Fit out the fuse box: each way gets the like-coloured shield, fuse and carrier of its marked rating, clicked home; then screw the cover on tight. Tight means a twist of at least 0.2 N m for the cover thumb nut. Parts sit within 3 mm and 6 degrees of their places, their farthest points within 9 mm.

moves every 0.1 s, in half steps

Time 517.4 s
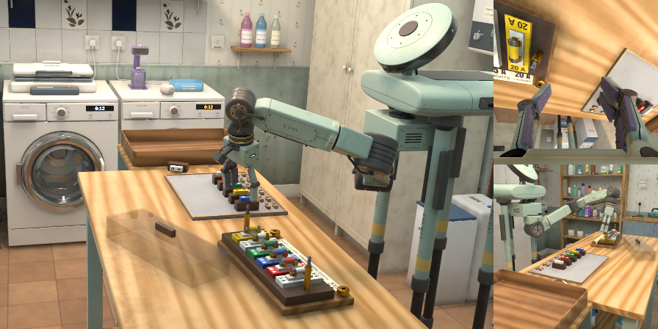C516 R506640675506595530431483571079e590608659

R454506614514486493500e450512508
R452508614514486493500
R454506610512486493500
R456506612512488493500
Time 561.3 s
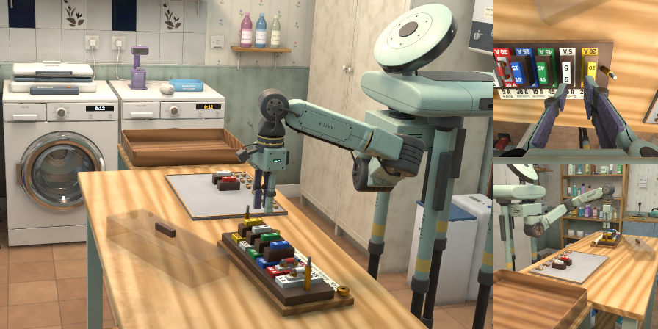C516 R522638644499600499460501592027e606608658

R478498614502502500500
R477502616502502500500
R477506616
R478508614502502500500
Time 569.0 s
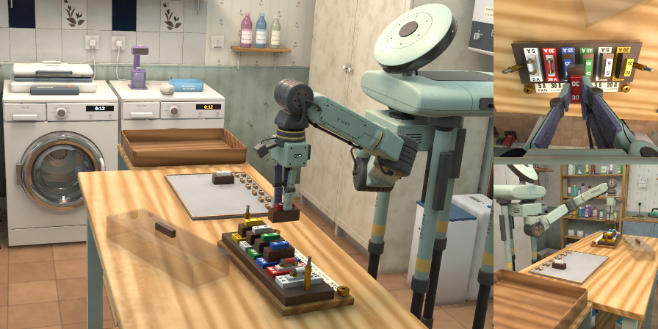C516 R533628616500600501461499592015e601607658

R517552410
R511570437496498498500
R503566466
R499548488
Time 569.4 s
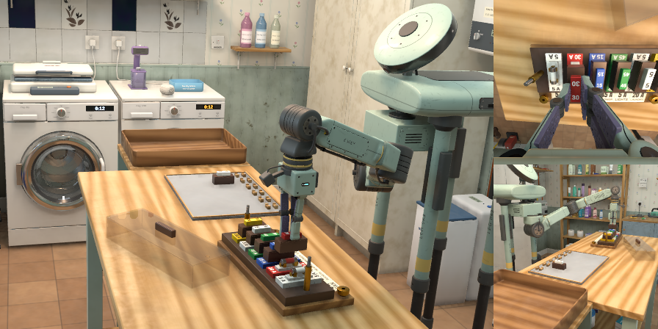C516 R536640601501600500459500591015e599613656

R498522500500500502500
hold
hold
R498500500
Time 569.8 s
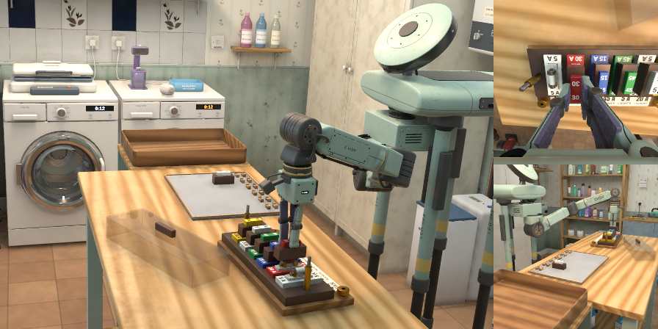C516 R536643601500600500459500591015e601615655

hold
hold
R500510502
R498520502498500498500
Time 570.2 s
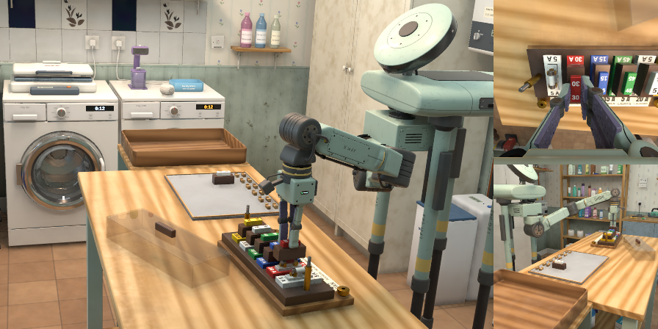C516 R536644601500600500459500591015e601615655

R500526502
R500526500500500500500
R500526500
R500526500
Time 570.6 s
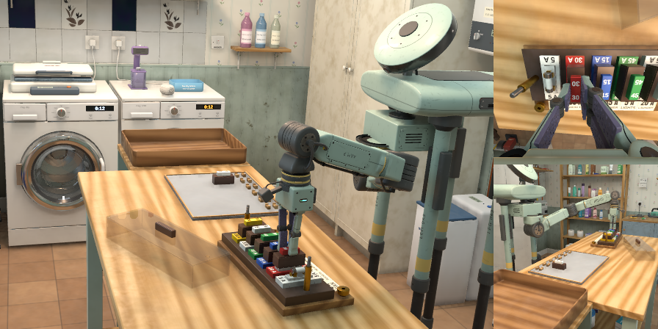C516 R536648602500600500459500591015e603617654

R498532500
R500538498
R498538498
hold
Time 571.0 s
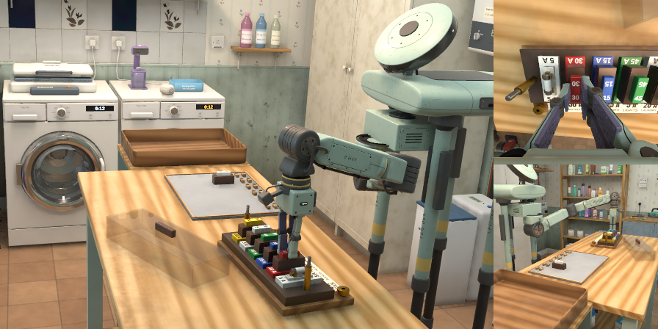C516 R536650602500600499459501591015e604618654

R498522500
R498514500
R498506500
R498500500
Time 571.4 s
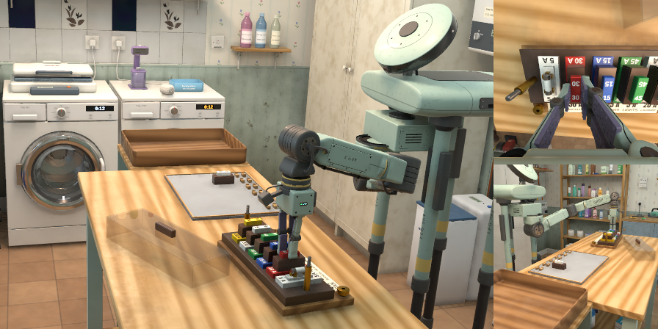C516 R536650602500600499459500591015e604618654

R498498500
hold
hold
R498498500500500498510
R498498500500500498508
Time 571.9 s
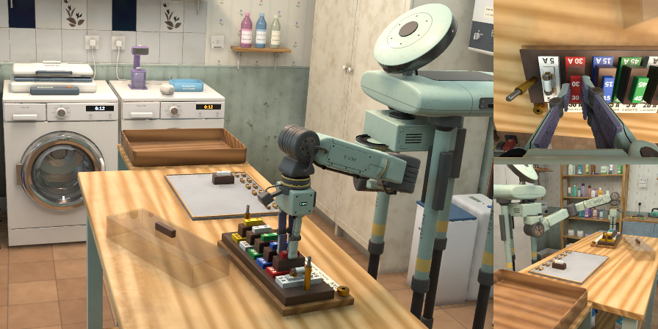C516 R536650601500600499459501591020e604618654

hold
hold
R500492500
R500480500
